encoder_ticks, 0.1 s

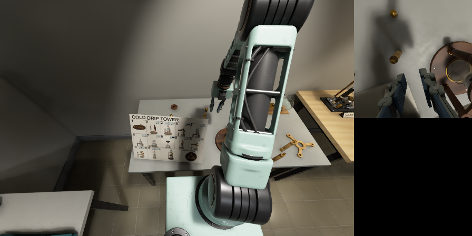R joints 9 39 -5 105 5 36 -7, 500 -112 938, -1 -1 -100, -18 -98 1, 28. Torso joints 449. Base. Camera -8 132 1575, 58 -2 -82, -4 -100 0
2151,2492,1989,3248,2105,2457,1972,28,449,0,0,2048

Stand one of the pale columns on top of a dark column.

2118,2544,1993,3209,2111,2441,2005,28,449,0,0,2048
